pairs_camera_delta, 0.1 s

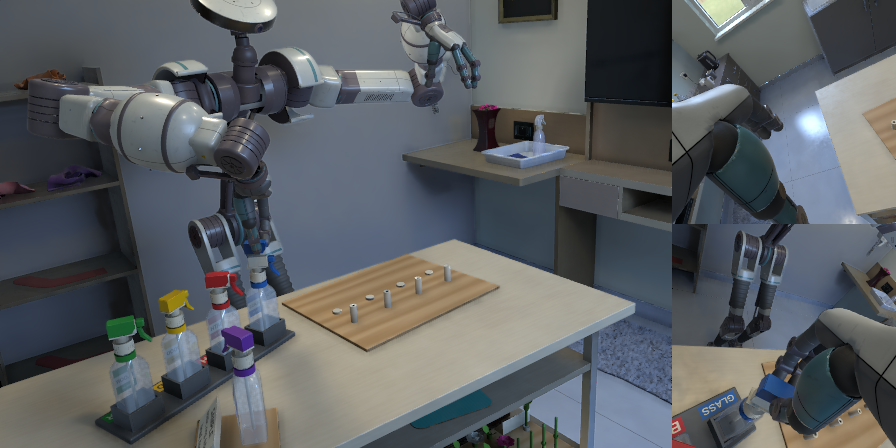R -164 36 1296, 9 94 32, 5 -32 95, 17, tips 21 38 153, 34 76 155, 9 76 154. L 317 -398 1731, 9 95 31, -68 -17 72, 119, tips 21 14 152, 30 -130 154, 6 -130 154. Base. Camera 656, -9 -95 -31

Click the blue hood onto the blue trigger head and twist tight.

R: position x=+0 y=+2 z=+1 rotation rx=-0.3 ry=-0.1 rz=+0.3 grip=-15 thumb thumb_x=+3 thumb_y=+26 thumb_z=-9 index index_x=-3 index_y=-14 index_z=-5 middle middle_x=-1 middle_y=-14 middle_z=-6 | L: position x=+0 y=+0 z=+0
